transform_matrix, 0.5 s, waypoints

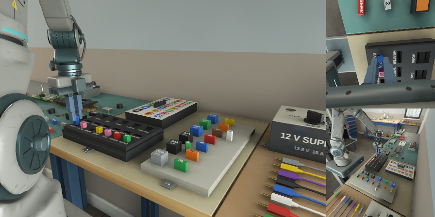R 356 273 66, 0 -2 -100, 100 1 0, 11. Base. Camera -12 -294 275, 79 54 -29, 57 -82 0
matrix: -0.009 1.000 -0.003 0.356 1.000 0.009 -0.019 0.273 -0.019 -0.003 -1.000 0.066; gripper: 0.011
base: 0.000 0.000 0.000

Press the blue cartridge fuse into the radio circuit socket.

matrix: -0.012 1.000 -0.002 0.356 1.000 0.012 -0.019 0.272 -0.019 -0.003 -1.000 0.059; gripper: 0.000
